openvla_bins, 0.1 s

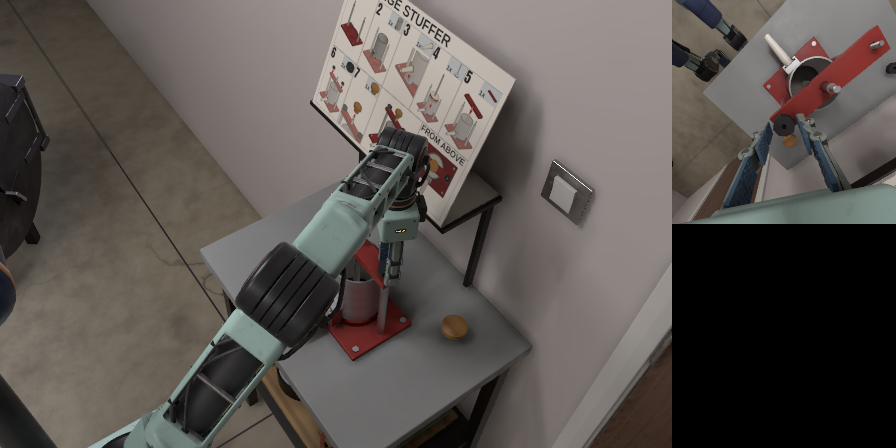R 96 73 1222, 0 65 76, -14 -76 64, 44. Base. Camera 1224, 1 -65 -76

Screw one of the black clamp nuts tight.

128 128 128 127 114 111 8 128 128 128
